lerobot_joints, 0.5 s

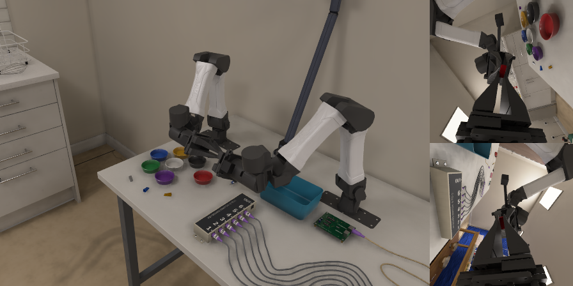R joints 19 10 136 -51 19 56, 328 -24 161, -1 100 -3, -50 2 87, 9. L joints 23 14 123 -36 19 48, 348 -9 173, -8 -99 -6, 52 1 -85, 9. Camera 1023 598 760, -62 -60 -51, -71 71 4
{"right_j1.pos": 19.1, "right_j2.pos": 10.0, "right_j3.pos": 136.3, "right_j4.pos": -51.4, "right_j5.pos": 18.8, "right_j6.pos": 55.6, "right_grip.pos": 12, "left_j1.pos": 23.0, "left_j2.pos": 14.4, "left_j3.pos": 123.1, "left_j4.pos": -36.4, "left_j5.pos": 18.8, "left_j6.pos": 48.2, "left_grip.pos": 12}

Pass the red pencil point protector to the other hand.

{"right_j1.pos": 19.1, "right_j2.pos": 10.0, "right_j3.pos": 136.4, "right_j4.pos": -51.4, "right_j5.pos": 18.8, "right_j6.pos": 55.6, "right_grip.pos": 36, "left_j1.pos": 23.0, "left_j2.pos": 14.4, "left_j3.pos": 123.1, "left_j4.pos": -36.7, "left_j5.pos": 19.0, "left_j6.pos": 48.4, "left_grip.pos": 5}
